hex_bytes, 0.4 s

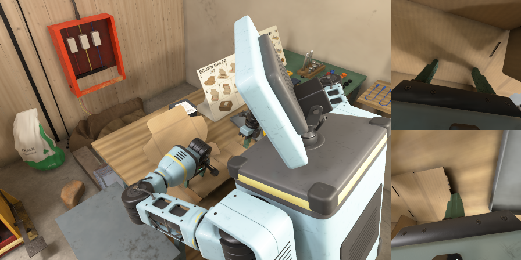R 237 888 949, -12 99 -8, 74 14 66, 0. L -18 894 743, -12 98 13, -74 0 -67, 80. Base. Camera 1760, -1 64 77, 100 1 0

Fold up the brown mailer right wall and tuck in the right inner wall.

803735719A2589D813FF280080080080080080044D800800800
